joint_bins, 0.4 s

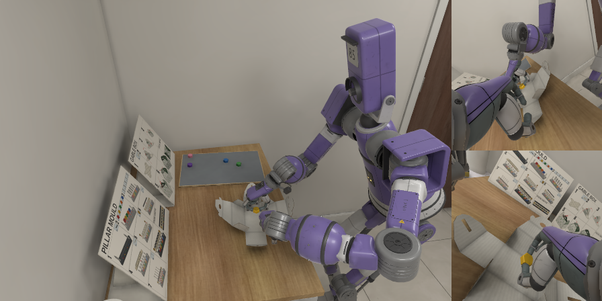R joints 50 12 -41 119 -4 -102 47, 470 -43 56, 0 0 -100, 99 -11 0, 11, tips 18 29 106, 17 64 108, 6 45 63, -10 43 56. L joints 104 59 -89 102 121 -55 -65, 457 140 117, -1 -14 -99, 4 99 -14, 10, tips 18 -29 106, 18 -65 108, 6 -43 74, -10 -40 66. Torso joints 407. Base. Camera 690 869 948, -10 -84 -54, -99 13 -3

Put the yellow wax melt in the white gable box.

136 113 113 104 117 131 142 0 128 128 128 128 128 128 128 128 128 128 128 128 128 128 128 128 128 128 128 28 128 128 128 128 128 128 128 128 128 128 128 128 128 128 128 128
